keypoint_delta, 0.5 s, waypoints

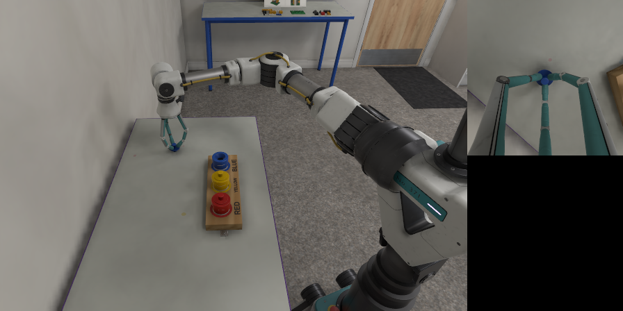R -234 715 909, 0 100 0, 53 0 -85, 15, tips 0 -15 199, 11 7 200, -13 7 200. Base. Camera 745, 0 65 76, 100 0 0

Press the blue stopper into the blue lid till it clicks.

R552446467508499487492499512t500513496i487492494m516491494 B500500500
